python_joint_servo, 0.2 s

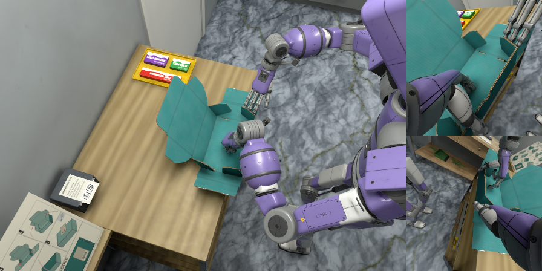R joints 37 54 -32 107 70 -79 -39, 383 -251 908, -9 -26 -96, 31 91 -27, 29, tips 55 104 75, 27 143 97, 5 153 103, -18 145 97. L joints 56 23 -61 100 37 -88 38, 418 24 891, -32 12 -94, -87 36 34, 79, tips 15 4 124, 23 -90 125, 6 -90 125, -10 -40 65. Torso joints 510. Base. Camera 379 555 1994, 15 -45 -88, -96 -29 -2
right.servo_j([0.644, 0.939, -0.557, 1.871, 1.230, -1.380, -0.688])
right.gripper.move(0.029)
right.move_thumb(0.055, 0.104, 0.075)
right.move_index(0.027, 0.143, 0.097)
right.move_middle(0.005, 0.153, 0.103)
right.move_ring(-0.018, 0.145, 0.097)
left.servo_j([0.981, 0.403, -1.057, 1.751, 0.654, -1.530, 0.666])
left.gripper.move(0.079)
left.move_thumb(0.015, 0.004, 0.124)
left.move_index(0.023, -0.090, 0.125)
left.move_middle(0.006, -0.090, 0.125)
left.move_ring(-0.010, -0.040, 0.065)
torso.move(0.510)
base.move(0.000, 0.000, 0.000)

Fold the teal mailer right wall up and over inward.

right.servo_j([0.792, 0.841, -0.636, 1.744, 1.235, -1.490, -0.845])
right.gripper.move(0.030)
right.move_middle(0.004, 0.154, 0.101)
right.move_ring(-0.018, 0.145, 0.098)
left.servo_j([0.978, 0.396, -1.068, 1.717, 0.663, -1.535, 0.653])
left.gripper.move(0.076)
left.move_thumb(0.015, -0.001, 0.125)
left.move_index(0.024, -0.091, 0.126)
left.move_middle(0.006, -0.092, 0.125)
